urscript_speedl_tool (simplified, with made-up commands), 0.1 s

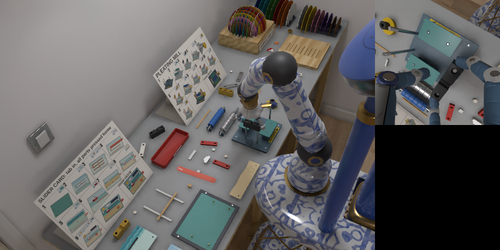R 179 1154 1070, 17 94 28, -51 33 -79, 61, tips 0 -23 143, 43 16 146, -44 18 146. Base. Camera 1290, -7 73 68, 100 9 0

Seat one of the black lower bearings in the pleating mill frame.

speedl(in_tool([0.000, 0.045, 0.121, 0.00, 0.00, 0.00]), a=5)
rq_move(172)
set_thumb([0.000, 0.000, 0.000])
set_index([0.000, 0.000, 0.000])
set_middle([0.000, 0.000, 0.000])
set_base([0.000, 0.000, 0.00])
